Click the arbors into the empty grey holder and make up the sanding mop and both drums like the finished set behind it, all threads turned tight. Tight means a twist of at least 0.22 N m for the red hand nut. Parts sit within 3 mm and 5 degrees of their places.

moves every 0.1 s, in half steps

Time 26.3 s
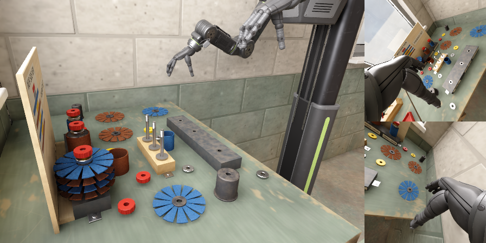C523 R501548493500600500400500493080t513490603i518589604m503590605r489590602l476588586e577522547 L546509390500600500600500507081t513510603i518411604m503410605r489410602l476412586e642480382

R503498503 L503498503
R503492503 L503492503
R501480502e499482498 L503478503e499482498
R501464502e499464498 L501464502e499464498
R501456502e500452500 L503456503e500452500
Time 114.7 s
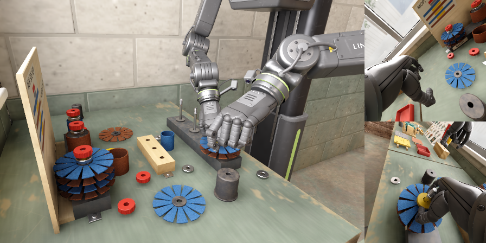C523 R529574390527596497486501401020t514516591i514561591m506537555r491535549l481534544e515519488 L521552340486599491583517553030t512490591i513431592m505464562r492466555l482467550e620496355

R487466509500506500500i500501500r500500501l500500501e486498512
R467462520500512500500t500498499i500502499
R438474535500522500500t500498499i500503499
R412492548499532498500t498495500i499506500m500500502r500500501l500500501
R392508558499538498500t499496500m500500504r500499503
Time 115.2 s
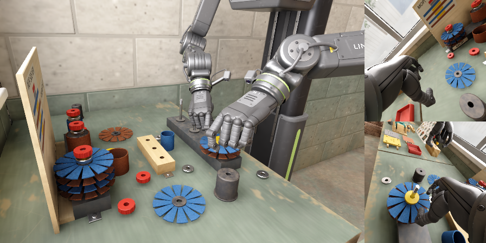C523 R519568394526596493474500403026t514512590i513565591m505537556r491535550l481534545e512519495 L521552340486599491583517553030t512490591i513431592m505464562r492466555l482467550e620496355

R384514562499540498500m500500505r500498503
R384514562499540498500r500499504l501500501
R385514559497542500500m500500502
R385514559497542500500m500500501l500500501
R384516562497542500500m500500501r500500501l500500501
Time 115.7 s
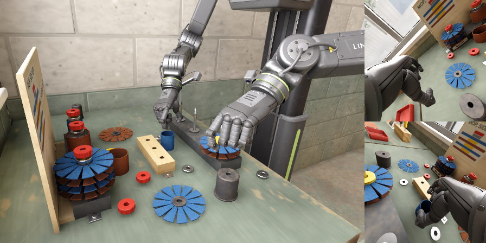C523 R496571406525596485448500415030t513510591i513568591m505537561r491534555l482534547e510518506 L521552340486599491583517553030t512490591i513431592m505464562r492466555l482467550e620496355

R384516562499542498500l500500501
R384516562499540498500l500500501
R384516562499540498500l500500501
R384516562497542500500
R386516560497542500500
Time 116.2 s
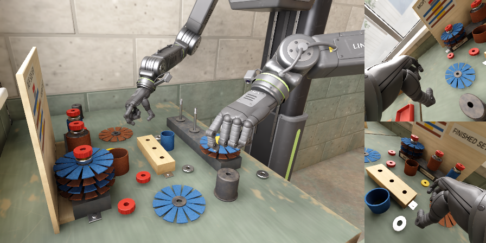C523 R467575420520595475422500438030t513510591i513568591m505537562r491534555l481534548e508516512 L521552340486599491583517553030t512490591i513431592m505464562r492466555l482467550e620496355

R387514559498540501500e483492499
R399512554500536500500
R415510546500532500500
R442506531500522500500
R472504516
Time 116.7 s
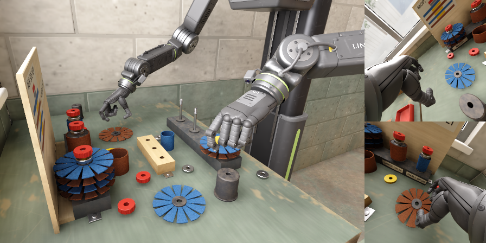C523 R445578431513595470408500460030t513510591i513568591m505537562r491534555l481534549e505514511 L521552340486599491583517553030t512490591i513431592m505464562r492466555l482467550e620496355

hold
hold
Rt500501500l501499501
R500508497t500503500i500499500
R499520493t500504500i501496500m500500499r500500499
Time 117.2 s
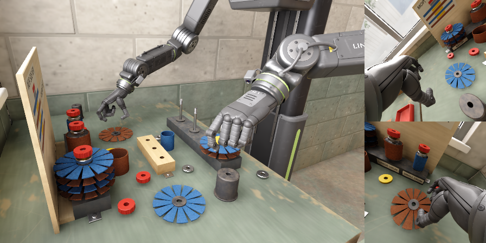C523 R444579431512595470408500461028t513512591i513568591m505537562r491534555l482533549e504514510 L521551340486599491583517553030t512490591i513431592m505464562r492466555l482467550e620496355

R502536487t500502500i500498500m500500501r500500501
R507544484t500502500i500498500m500499500r501500500
R510540484t500504499i500496499m500500499r500500499l500500499
R507532486t500500499i500499500m499500500r500500499l500500501
R505522493t500499500i500501500r499500500l500500501
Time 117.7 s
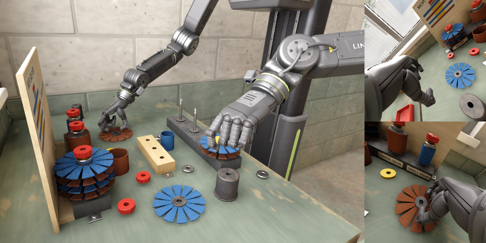C523 R445587428513595470408500461022t513515590i514563591m505537562r492534555l482533550e505516503 L521552340486599491583517553030t512490591i513431592m505464562r492466555l482467550e620496355

R503516497m500500501r500500501
hold
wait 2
Rt500502500i500498500
Rt501505500i501495500
hold
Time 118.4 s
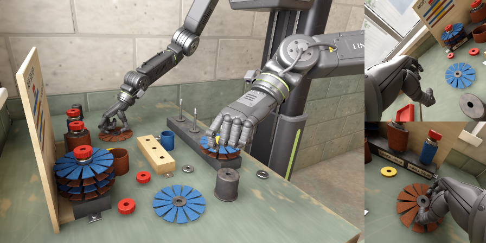C523 R445589427512595470408500461021t514516590i514562591m505537562r492534556l482533550e505516502 L521552340486599491583517553030t512490591i513431592m505464562r492466555l482467550e620496355

Ri500495500
Ri500495500
Rt499499501
Rt499496500i500496500
Rt499500500i500499500
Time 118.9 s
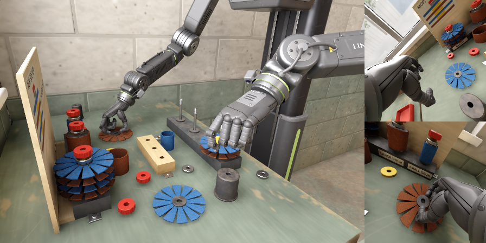C523 R445589427512595470408500461017t514517590i514557591m505537562r492534556l482533550e505516502 L521552340486599491583517553030t512490591i513431592m505464562r492466555l482467550e620496355

Rt500503499i500498499m500500499r500500499l500500499
Rt500505500i500498499m500500497r500500497l500500498
R501498502i500496499
R501488502t500505499i501494498m500500497l501500498
R504474499t500505498i501493497m500500497r500500498l501500498
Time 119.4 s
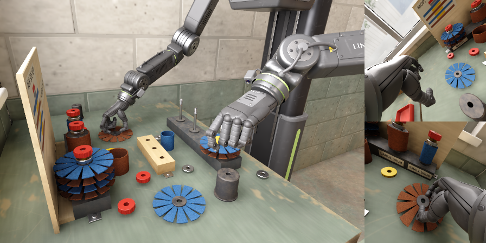C523 R445588427512595470408500461016t514519591i514557592m505537559r492534553l482533548e505516502 L521552340486599491583517553030t512490591i513431592m505464562r492466555l482467550e620496355

R518454493t500505498i501493498r500500498
R538442486t500503499i501495499m500500497r500500498l500500498
R567440474r500501498
R590442463500498500500t500503498i501494498
R601446456499486498500t500504498l500501499
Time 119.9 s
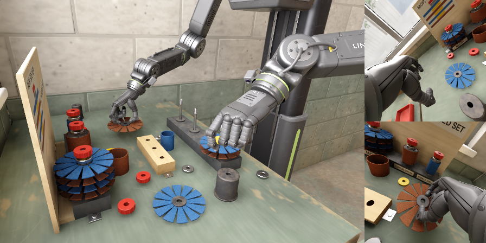C523 R455577423512595470408500461015t514519591i514557592m505537556r492534550l482533546e512518506 L521551340486599491583517553030t512490591i513431592m505464562r492466555l482467550e620496355

R601450456499472498500t500505498i501493497m500501499r500501498l500501499e514504517
R600452454499460498500t500506498i501492497m500501498l500501498
R599452455500456500500t500506497
R600450457500454500500t500507497i502491496m500500498r499501499
R603450457499454498500r499501499l500501499
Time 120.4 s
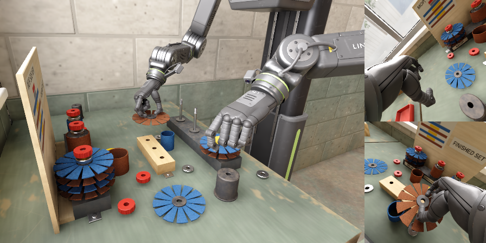C523 R478566413519595475421500438016t514519591i514557592m505538553r492535548l482534544e514519509 L521552340486599491583517553030t512490591i513431592m505464562r492466555l482467550e620496355

R603452457499454498500i501492496
R601452456499454498500
R600454454499454498500
R603458454499454498500
R607468453499454498500
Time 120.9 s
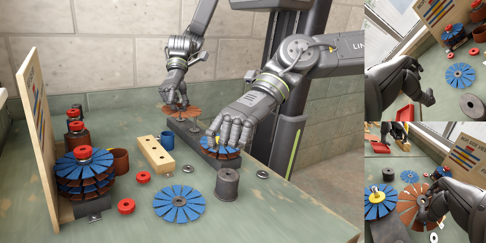C523 R500555403527595482447500415016t514519591i514557592m505538553r491536547l482535543e512518505 L521552340486599491583517553030t512490591i513431592m505464562r492466555l482467550e620496355

R609480452500456500500
R609494452500456500500
R606506455502456499500
R591514462499462498500
R572516470499470498500
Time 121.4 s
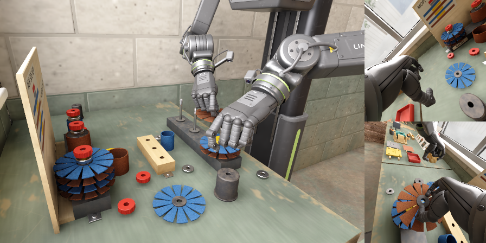C523 R525555391531595493479500402016t514519591i514557592m505538553r491536547l482535543e512519493 L521552340486599491583517553030t512490591i513431592m505464562r492466555l482467550e620496355

R543512482499482498500
hold
R506502500t499506497i501493497
Rt499503498i501495498
Rm500500502r500500501l501499501
